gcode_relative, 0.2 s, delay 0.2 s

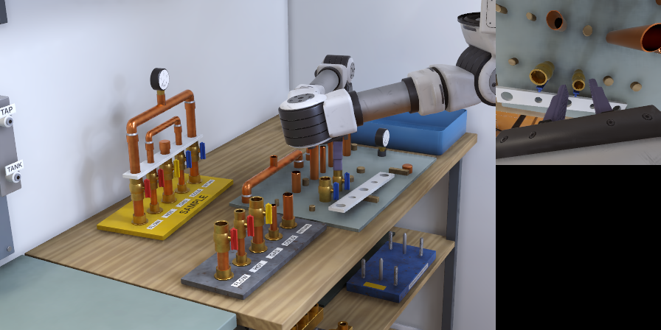R 619 -135 82, 0 0 -100, 43 -90 0, 36. Base. Camera -157 1541 756, 49 -80 -34, -86 -51 -4

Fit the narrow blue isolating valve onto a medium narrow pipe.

G91 G1 X-0.1 Y-0.2 Z-2.2
